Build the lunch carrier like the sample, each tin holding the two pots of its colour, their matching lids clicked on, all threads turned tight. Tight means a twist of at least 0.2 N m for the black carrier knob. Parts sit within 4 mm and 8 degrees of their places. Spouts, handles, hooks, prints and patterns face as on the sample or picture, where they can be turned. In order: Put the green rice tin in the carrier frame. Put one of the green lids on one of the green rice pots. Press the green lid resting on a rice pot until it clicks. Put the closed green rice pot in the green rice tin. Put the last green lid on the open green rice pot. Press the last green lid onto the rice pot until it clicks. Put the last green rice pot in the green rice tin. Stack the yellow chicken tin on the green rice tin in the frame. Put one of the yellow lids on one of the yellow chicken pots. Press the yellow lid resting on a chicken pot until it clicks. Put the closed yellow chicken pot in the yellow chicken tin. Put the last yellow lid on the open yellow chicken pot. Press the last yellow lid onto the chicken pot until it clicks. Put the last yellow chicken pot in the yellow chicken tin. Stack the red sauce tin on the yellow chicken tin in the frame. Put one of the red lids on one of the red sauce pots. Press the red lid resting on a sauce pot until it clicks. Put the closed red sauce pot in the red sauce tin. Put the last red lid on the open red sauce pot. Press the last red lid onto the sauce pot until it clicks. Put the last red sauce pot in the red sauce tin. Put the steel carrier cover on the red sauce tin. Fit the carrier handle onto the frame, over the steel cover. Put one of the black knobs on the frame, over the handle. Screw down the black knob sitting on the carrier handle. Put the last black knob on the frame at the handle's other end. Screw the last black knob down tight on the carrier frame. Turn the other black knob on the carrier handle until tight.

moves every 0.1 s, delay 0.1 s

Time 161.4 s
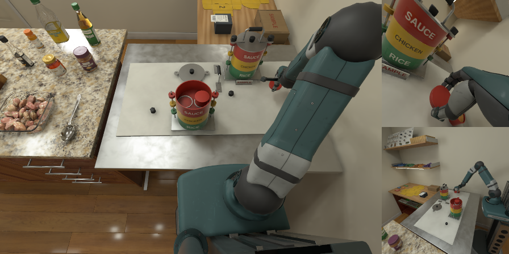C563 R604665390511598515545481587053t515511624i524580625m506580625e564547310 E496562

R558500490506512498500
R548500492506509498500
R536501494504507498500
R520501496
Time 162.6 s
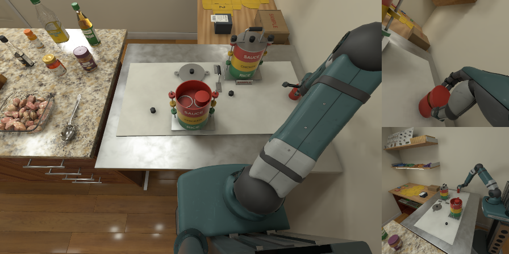C563 R632670386518596523560471575053t515511624i524580625m506580625e576555311 E496562

R502509502
R503503504
R503501505
R503500505
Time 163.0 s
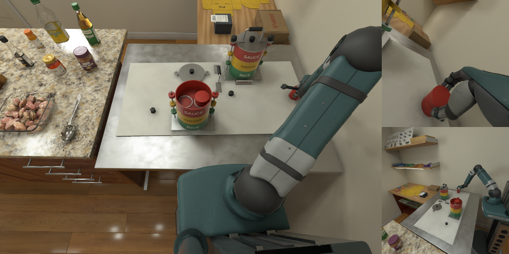C563 R632673387518596523560471575053t515511624i524580625m506580625e578558313 E496562

R504501504496500503500
R504502504491500507500
R504503504489500509500
R503503504489500509500
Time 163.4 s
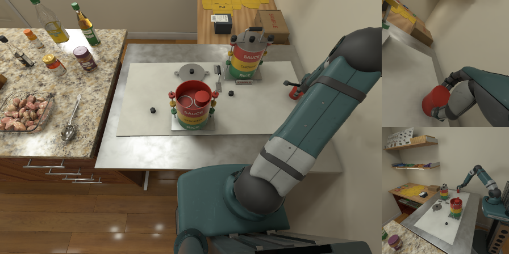C563 R634674389512598515561481577053t515511624i524580625m506580625e579559314 E496562

R503503504490500508500
R503503504490500508500
hold
R501501501498500502500
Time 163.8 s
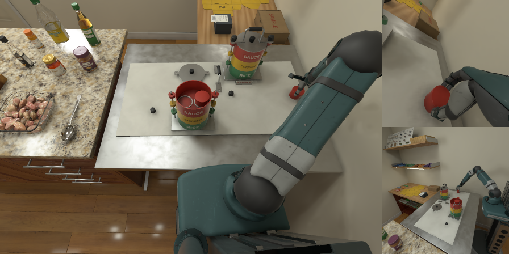C563 R635676390501600501562499578053t515511624i524580625m506580625e580561315 E496562

R500501500
R500501500500500500500
hold
hold
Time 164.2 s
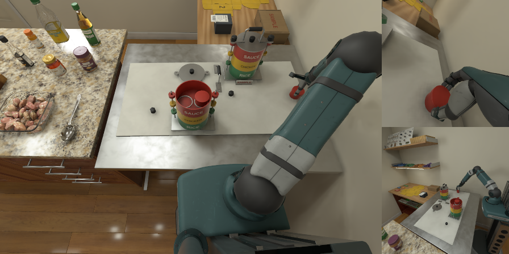C563 R635676390500600500562500578053t515511624i524580625m506580625e580562316 E496562

hold
Rt500506500i500497500m500497500
R500499500t500499500i500499500m500499500
Rt500498500i500502500m500502500
R500498500t500496500i500504500m500504500
R499492499t500495500i500508500m500507500
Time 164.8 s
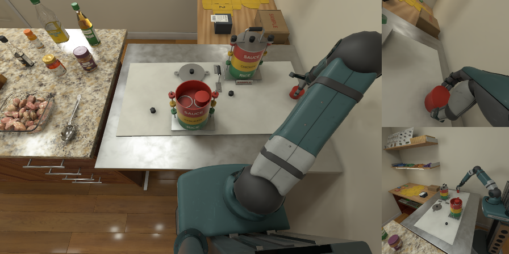C563 R635676390500600500562500578056t515509625i524580625m506581625e580562315 E496562

R498487497t500497500i500506500m500505500
R492489490t500499500
R487495483
R486501481
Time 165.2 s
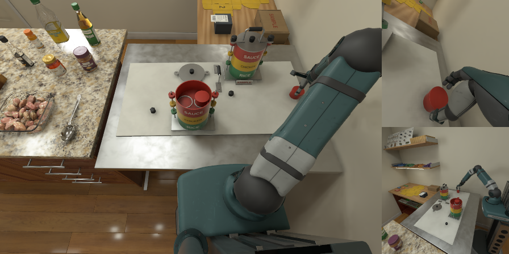C563 R633672388500600500562500578066t515506625i524587625m506587625e578559313 E496562

R489504484
R494507491
R498508497
R500509500
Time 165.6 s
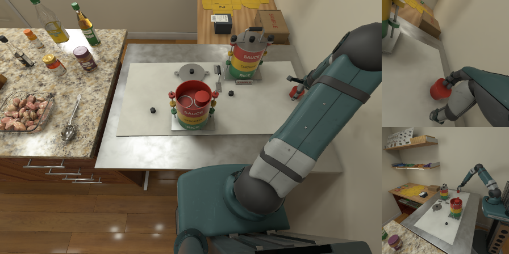C563 R629673382500600500563500578066t515506625i524587625m506587625e577555311 E496562

R499511499
R499514499
R499516499m500501501
R499515499
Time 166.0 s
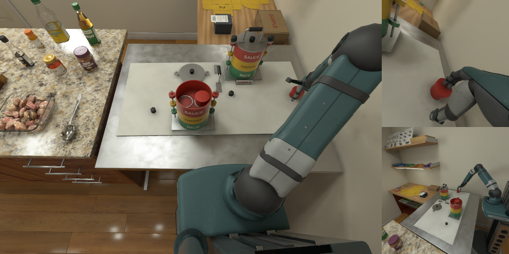C563 R629674383502600502562497578066t515506625i524587625m506586624e578556312 E496562

Rm500502502
R499511499
R499507499m500503502
R500503499
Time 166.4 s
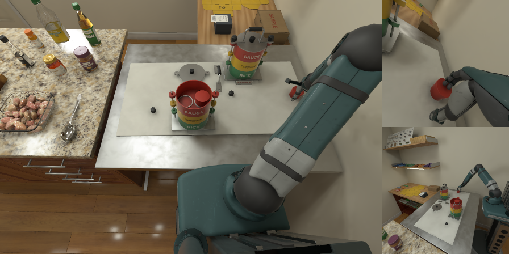C563 R629674383503600503562496578066t515506625i524587625m506586624e578556312 E496562

R500500499
R500498500m500503502
R500496502t500499500i500501500m500504501
R505493508
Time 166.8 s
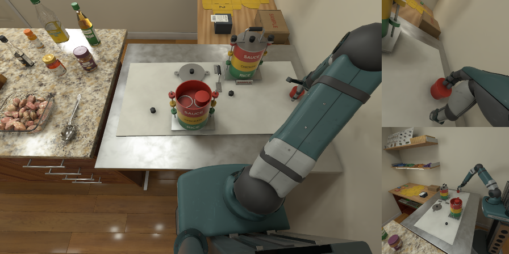C563 R629674382501600501562499578067t515506625i524588625m506588626e577555311 E496562

R511492514m500500499
R515495518
R514499518m500498499
R509500512
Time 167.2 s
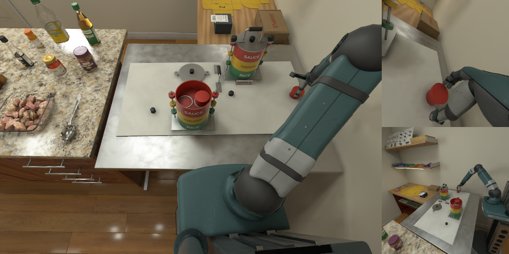C563 R632671387500600500563500578069t515505625i524588625m506590626e578557312 E496562

R504500505
hold
R500500500
hold
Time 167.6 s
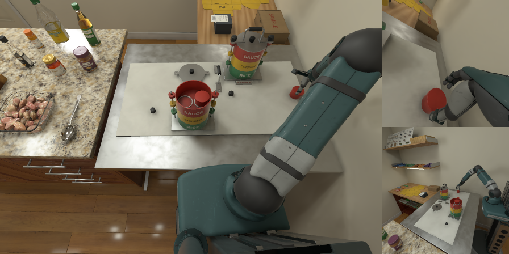C563 R635671390500600500563500578068t515505625i524589625m506589625e579559314 E496562

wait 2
R499507500
R499513500
R499515500
R500511500t500504500i500495500m500495500
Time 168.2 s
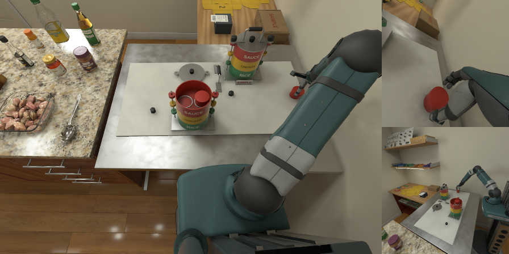C563 R635675390500600500562500578068t515505625i524589625m506589625e579561315 E496562

R500507499
Rt500504500i500495500m500495500
R500501500t500504500i500495500m500495500
Ri500495500m500495500
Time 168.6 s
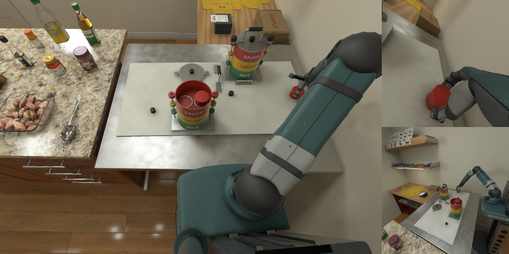C563 R635677390500600500562500578058t515509625i524582625m506583625e580563316 E496562

Rt500504500i500495500m500495500
Rt500499500i499500500m500499500
Rt500504500i500499500m500499500
Rt500510499i500497500m500497499
Rt500513499i500495500m500495499
hold
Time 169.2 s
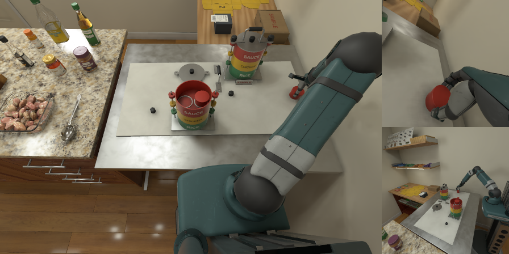C563 R635677390500600500562500578054t515511624i524580625m506581625e580563316 E496562

R500499500t501512499i499492499m500492499
R500492500
R500484500i499493499
R500481500
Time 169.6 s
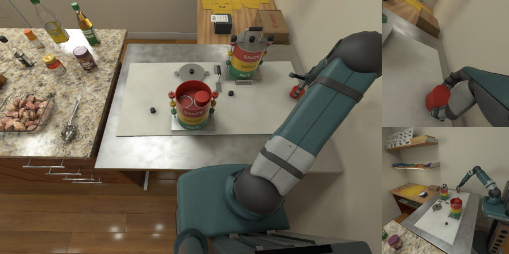C563 R634675390500600500562500578053t515511624i524579625m506580625e580562315 E496562

R499484500
R500490500
hold
hold
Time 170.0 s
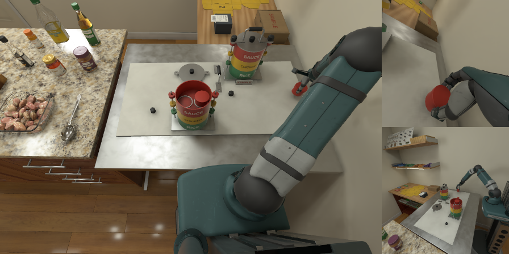C563 R634670390500600500562500578053t516511624i524579625m506580626e578559313 E496562

hold
hold
R496493499500504504500
R490486498499508508500
R476480496498512513500
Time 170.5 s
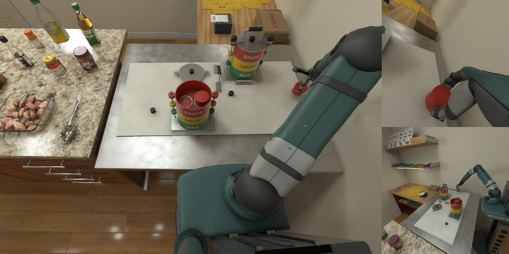C563 R633668389496600500565502576053t516511624i524579625m506580626e578558313 E496562

R462477493497515516500
R454476492497516517500
R451477492496516517500
R450479492495516516500
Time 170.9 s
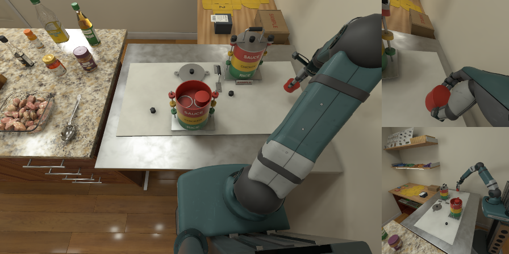C563 R617659387475597500577520561053t516511624i524579625m506580626e572550309 E496562

R449480492494517515500
R449479491493518514500
R448479491493518513500
R448480492492519512500
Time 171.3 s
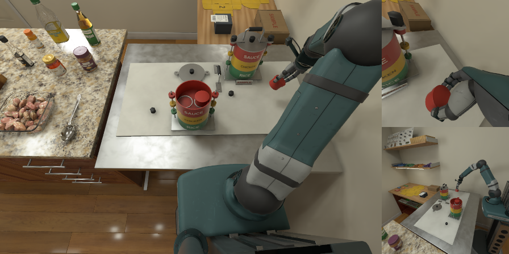C563 R596650384455589502583540539053t516511624i524579625m506580626e562543305 E496562

R447480492491519511500
R447480491490519510500t499513499
R447480490489519508500
R447480489488519507500
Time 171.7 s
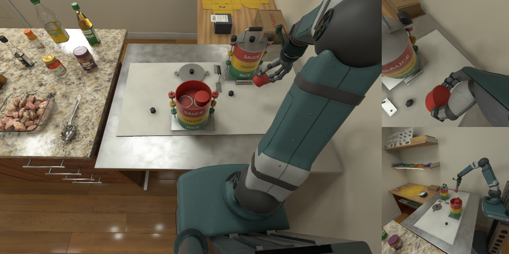C563 R575642380443582506582556511053t515511624i524579625m506580626e554538300 E496562

R447480489487519505500
R447480489487519503500
R447481488487519501500
R447481487486518499500
